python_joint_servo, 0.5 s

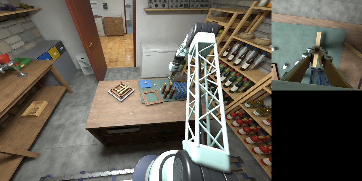R joints 20 64 69 0 46 -18, 959 -335 922, 2 -1 -100, -2 -100 1, 15. Torso joints 278. Base. Head -5 47. Camera 60 203 1707, 68 -5 -73, -8 -100 0
arm.servo_j([0.346, 1.121, 1.197, 0.001, 0.802, -0.322])
arm.gripper.move(0.015)
torso.move(0.278)
base.move(0.000, 0.000, 0.000)
head.move(-0.080, 0.816)

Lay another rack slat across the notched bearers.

arm.servo_j([0.227, 1.027, 1.349, -0.010, 0.763, -0.063])
arm.gripper.move(0.000)
head.move(-0.082, 0.816)
